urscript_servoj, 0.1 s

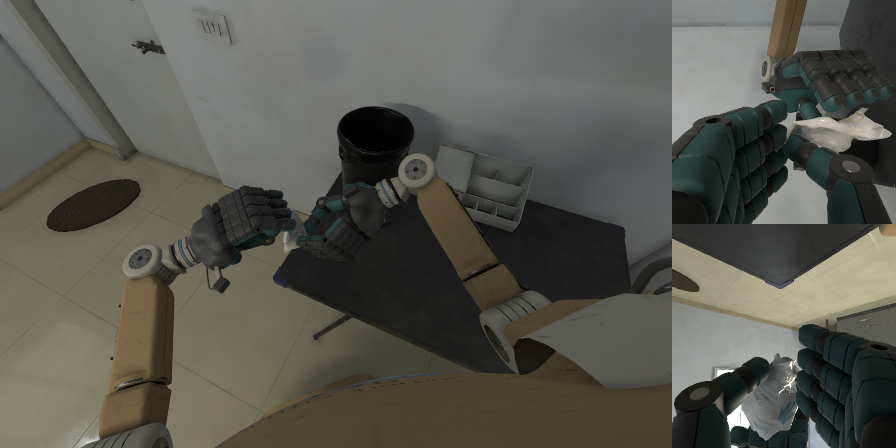R joints 9 18 95 76 -88 -165, 459 -112 918, 8 85 -52, -100 9 -1, 30, tips 0 -30 181, 43 26 183, 14 26 183, -14 26 183, -43 26 183. L joints 14 1 76 98 -82 -90, 484 -46 998, 6 -99 12, -2 -12 -99, 0, tips 0 11 179, 43 -7 184, 14 -7 184, -14 -6 183, -43 -6 183. Torso joints 599. Camera 88 -27 1488, 55 -20 -81, -35 -94 0
servoj([0.1522, 0.3205, 1.6612, 1.3282, -1.5422, -2.8739]) # right
rq_move(205) # right
set_thumb([0.000, -0.030, 0.181]) # right
set_index([0.043, 0.026, 0.183]) # right
set_middle([0.014, 0.026, 0.183]) # right
set_ring([-0.014, 0.026, 0.183]) # right
set_little([-0.043, 0.026, 0.183]) # right
servoj([0.2441, 0.0090, 1.3325, 1.7066, -1.4389, -1.5734]) # left
rq_move(255) # left
set_thumb([0.000, 0.011, 0.179]) # left
set_index([0.043, -0.007, 0.184]) # left
set_middle([0.014, -0.007, 0.184]) # left
set_ring([-0.014, -0.006, 0.183]) # left
set_little([-0.043, -0.006, 0.183]) # left
set_torso([0.599])

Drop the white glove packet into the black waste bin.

servoj([0.1574, 0.3211, 1.6555, 1.3289, -1.5422, -2.8743]) # right
rq_move(193) # right
set_thumb([0.000, -0.035, 0.181]) # right
set_index([0.043, 0.032, 0.183]) # right
set_middle([0.014, 0.032, 0.183]) # right
set_ring([-0.014, 0.032, 0.183]) # right
set_little([-0.043, 0.032, 0.183]) # right
set_thumb([0.000, -0.014, 0.166]) # left
set_index([0.043, 0.005, 0.178]) # left
set_middle([0.014, 0.005, 0.178]) # left
set_ring([-0.014, 0.005, 0.178]) # left
set_little([-0.043, 0.005, 0.178]) # left
